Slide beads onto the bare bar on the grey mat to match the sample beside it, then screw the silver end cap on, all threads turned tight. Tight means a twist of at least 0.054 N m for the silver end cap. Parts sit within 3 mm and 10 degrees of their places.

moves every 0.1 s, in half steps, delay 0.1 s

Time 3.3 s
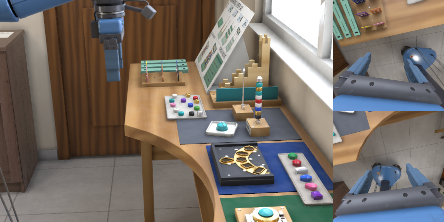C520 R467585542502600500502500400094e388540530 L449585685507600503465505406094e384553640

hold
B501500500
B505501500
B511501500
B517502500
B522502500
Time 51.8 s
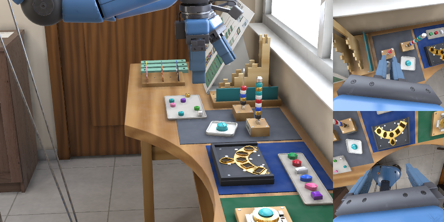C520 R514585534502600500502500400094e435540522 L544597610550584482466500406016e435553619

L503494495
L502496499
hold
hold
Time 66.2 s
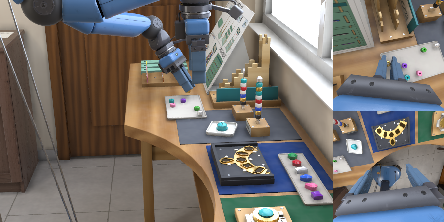C520 R514585534502600500502500400094e435540522 L516628652552583481465500406016e419556623

L539432441500500500500
L550446428
L555450422
L553452423
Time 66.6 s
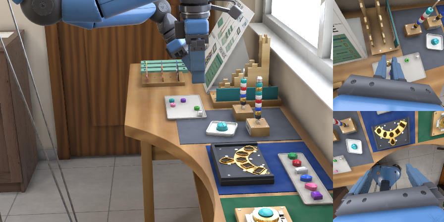C520 R514585534502600500502500400094e435540522 L525614638552583481466500406016e420556622

L553452423
L552452421
L551452423
L550454426
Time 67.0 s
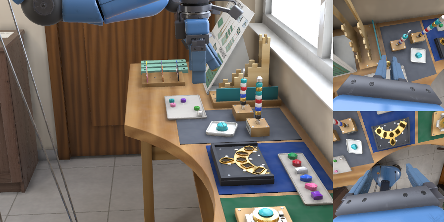C520 R514585534502600500502500400094e435540522 L537603621552583481466500406016e428555620

L538464443
L525476464
L512488482
L506494492
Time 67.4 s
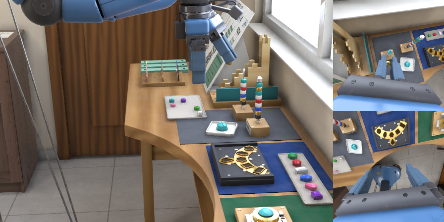C520 R514585534502600500502500400094e435540522 L544596610552583481466500406016e434554619

hold
L499498498
hold
hold
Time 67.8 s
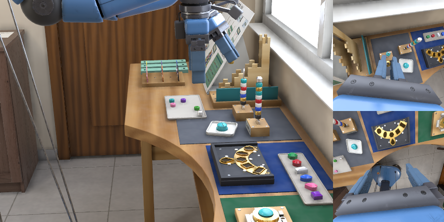C520 R514585534502600500502500400094e435540522 L545596609552583481465500406016e434554619

hold
L519500495
L538502487
L540504487
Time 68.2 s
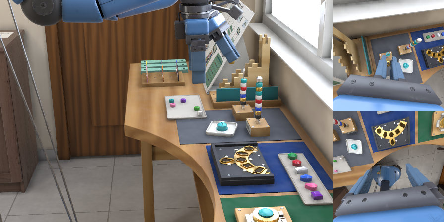C520 R514585534502600500502500400094e435540522 L548596608552583481465500406016e438552618

L532506489
L519508493
L508510498
L500512500
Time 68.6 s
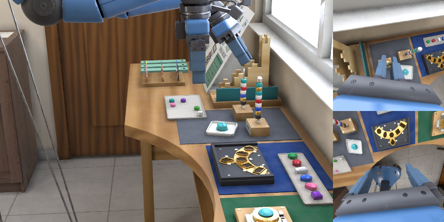C520 R514585534502600500502500400094e435540522 L554598606552583481465500406016e443551618

L498512501
L498522501
L500530500
L500530500
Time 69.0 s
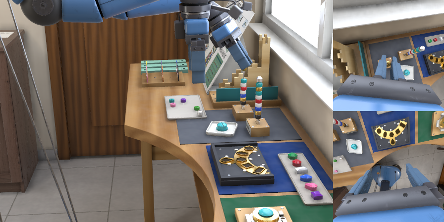C520 R514585534502600500502500400094e435540522 L553602606552583481465500406016e443551618

L500526500500500500514
L500516500
hold
hold
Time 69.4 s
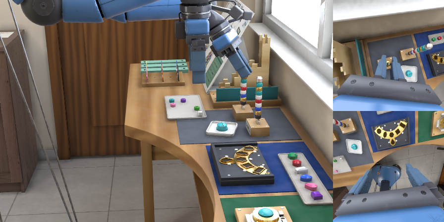C520 R514585534502600500502500400094e435540522 L554607606552583481465500406016e443551618

hold
L500500500
hold
hold
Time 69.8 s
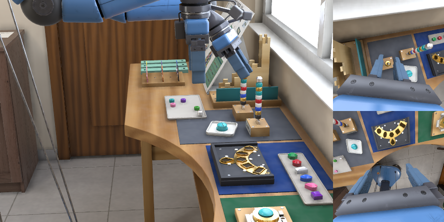C520 R514585534502600500502500400094e435540522 L554607606552583481465500406030e443551618

hold
L477492507
L453488517500500500497
L432494530
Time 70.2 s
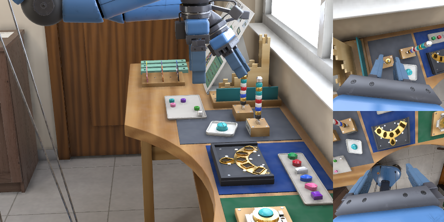C520 R514585534502600500502500400094e435540522 L549606608552583481465500406030e438553619

L420502539500498500500
L418520548
L422534555501498502500
L425540557501498502500
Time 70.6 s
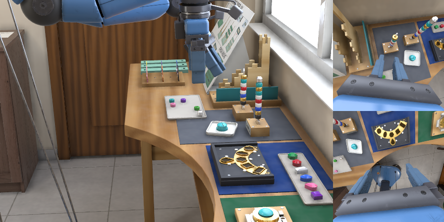C520 R514585534502600500502500400094e435540522 L531609618552583481467500406027e421556620

L425542557501496502500
L425542557
L425540557
L426540554502498501500
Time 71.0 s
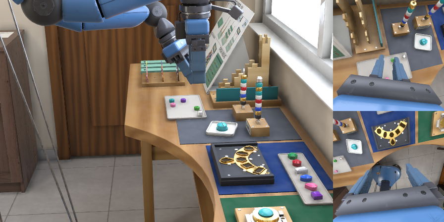C520 R514585534502600500502500400094e435540522 L515619631552584482468500405027e409557618

L431540551502496501500
L452534535
L476528517
L491518507
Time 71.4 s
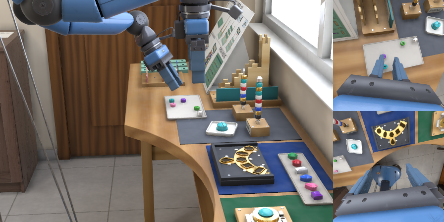C520 R514585534502600500502500400094e435540522 L504626638552584484470500405027e404556615

L499510502
hold
hold
hold
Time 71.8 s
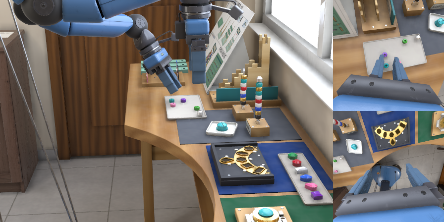C520 R514585534502600500502500400094e435540522 L504628639552584484470500405027e404556615

hold
L500500500
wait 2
L495516504
L491532507
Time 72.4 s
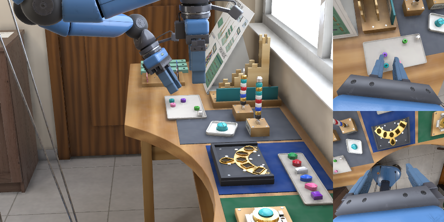C520 R514585534502600500502500400094e435540522 L504628639552584484470501405027e404556615

L495536505
L498528501
L500514500
L500504500
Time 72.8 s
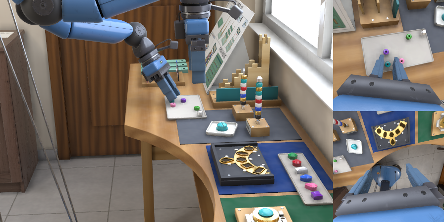C520 R514585534502600500502500400094e435540522 L502635640551584484470500405027e406557616

hold
L500500500500500500473
hold
hold
hold
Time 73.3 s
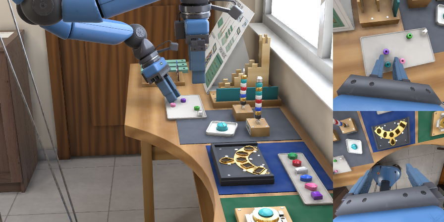C520 R514585534502600500502500400094e435540522 L503635640551584484470500405021e406557616

hold
hold
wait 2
L498474501
L501448498
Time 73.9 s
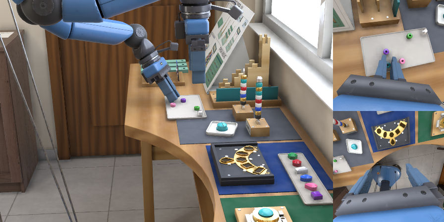C520 R514585534502600500502500400094e435540522 L503635640551584484470500405016e405556615

L518430484
L537424471
L559432458498502501500
L573446450498504501500
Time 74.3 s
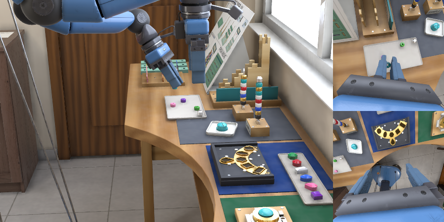C520 R514585534502600500502500400094e435540522 L508619635551584484470501405016e406557617

L578452447
L578452445500502500500
L576450445500502500500
L573450444
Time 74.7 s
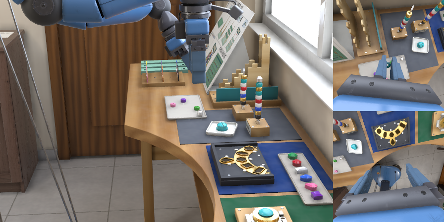C520 R514585534502600500502500400094e435540522 L525609623551585483468500405016e419556620

L574452446500502500500
L573454448499504498500
L555464459
L536476473
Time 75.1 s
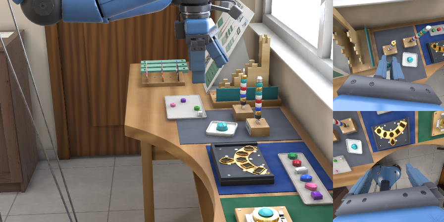C520 R514585534502600500502500400094e435540522 L541598612551584482466500406016e433554619

L517488487
L507494496
hold
L500498500
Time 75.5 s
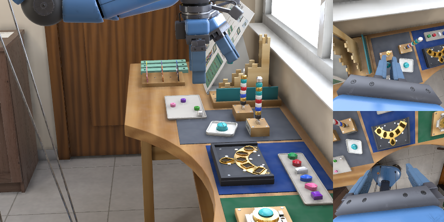C520 R514585534502600500502500400094e435540522 L545596609551584482466500406016e436553619

hold
hold
hold
L521500492
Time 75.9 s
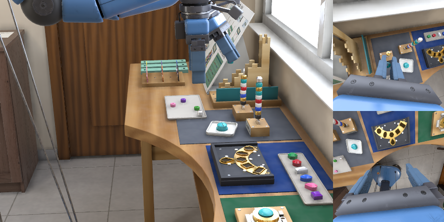C520 R514585534502600500502500400094e435540522 L545596609551584482466500406016e435553619

L541502484
L543504484
L532506487
L519510493
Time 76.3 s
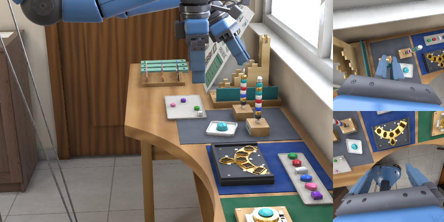C520 R514585534502600500502500400094e435540522 L553597606551584482466500406016e444551618

L506512498
L500514500
L498516501
L498522501
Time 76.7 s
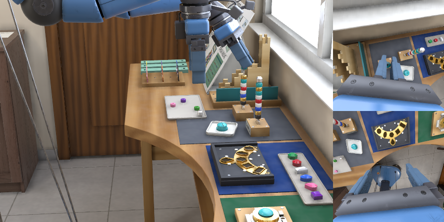C520 R514585534502600500502500400094e435540522 L554601606551584482466500406016e444550618

L500526500501502502515
L500518500
L500506500500500500500
L498500501
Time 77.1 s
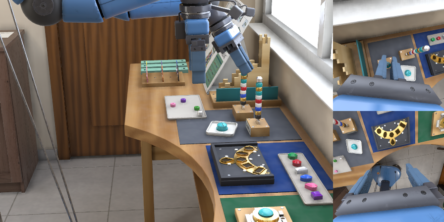C520 R514585534502600500502500400094e435540522 L554604605550585481465500406016e445550618

hold
hold
hold
hold
L479494508
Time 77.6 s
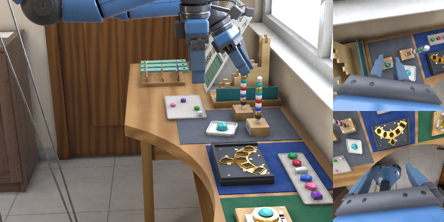C520 R514585534502600500502500400094e435540522 L554604606550585482465500406031e445550618

L456488514
L441492519503506503497
L436500518506514507500
L449512510509522510500
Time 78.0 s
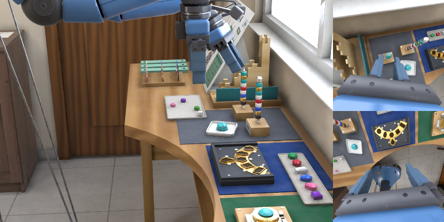C520 R514585534502600500502500400094e435540522 L544603609548586481462501407031e435553619

L465522502514528513500
L474528497515530515500
L476530496515530515500
L477528498514530513500
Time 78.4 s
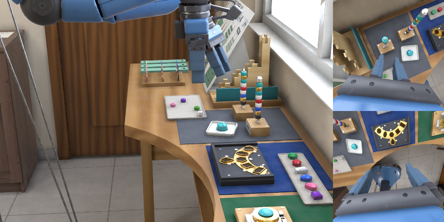C520 R514585534502600500502500400094e435540522 L536608609536591481444505418028e436553619

L475526499514530513500
L473524499514530513500
L473526499515530515500
L474528497515528515500
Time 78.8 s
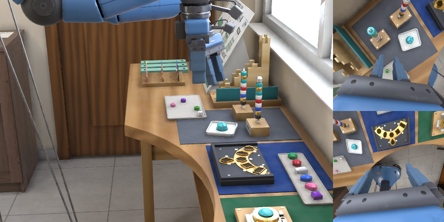C520 R514585534502600500502500400094e435540522 L531614609523596485426507434028e438553618

L476526496514528513500
L475526499512530513500
L473528499513530515500
L475530499514530513500
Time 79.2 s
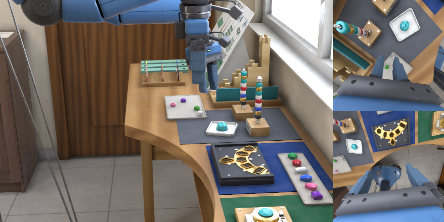C520 R514585534502600500502500400094e435540522 L525620609509599491412504453028e441552617

L477530498514528513500
L481530499511520509500
L489528499505512505500
L494520500502506501500
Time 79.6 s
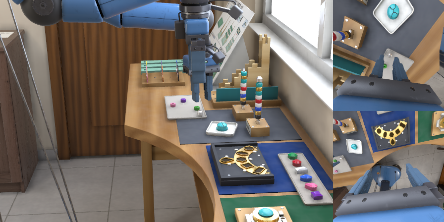C520 R514585534502600500502500400094e435540522 L521627608501600499405500470028e443551616

L498508501
hold
L500500500
hold
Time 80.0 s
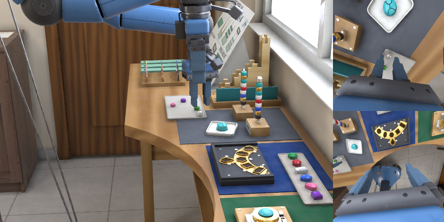C520 R514585534502600500502500400094e435540522 L520629608500600500404500471028e443551615

hold
hold
L500516500
L499532502501500502500
L499534502
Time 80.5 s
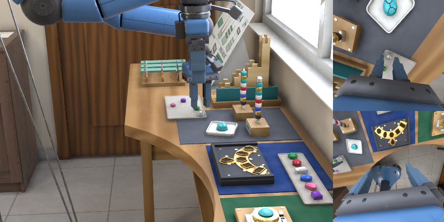C520 R514585534502600500502500400094e435540522 L520633608499600500404500471028e445550615

L500528500
L500516500
L500504500
hold
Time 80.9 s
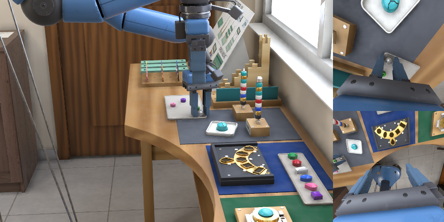C520 R514585534502600500502500400094e435540522 L520637609499600500404499471028e446549615

L500500500500500500473
hold
hold
hold
hold
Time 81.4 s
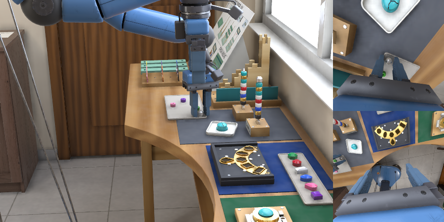C520 R514585534502600500502500400094e435540522 L520637609499600500404499471027e446549615

hold
hold
hold
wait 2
L500474500
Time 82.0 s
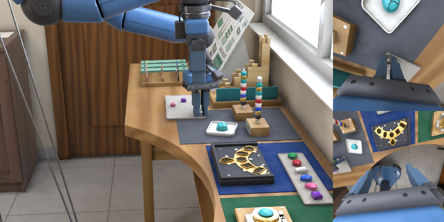C520 R514585534502600500502500400094e435540522 L520637609499600500404499471015e446549615

L502444499500496500500
L514420498500486500500
L527406499500476500500
L537398498500470500500
